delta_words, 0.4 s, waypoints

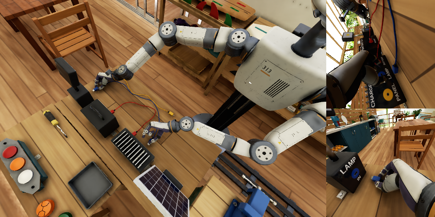R -340 777 560, -53 71 -47, -71 -6 70, 5, tips 17 33 124, 16 61 125, 7 44 68, -10 40 60, -21 40 54. L -13 741 226, -58 52 -62, 73 1 -68, 17, tips 16 -24 124, 15 -70 125, 6 -43 74, -10 -40 66, -22 -39 60. Base. Camera 791, 8 87 48, 100 -9 0

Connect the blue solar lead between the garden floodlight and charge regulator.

R right 1 up 45 near 4 close 5t499507498i501493498m500500496r500501497l500501497 L right 0 close 1t500500500i500500500m500500500r500500499l500500500
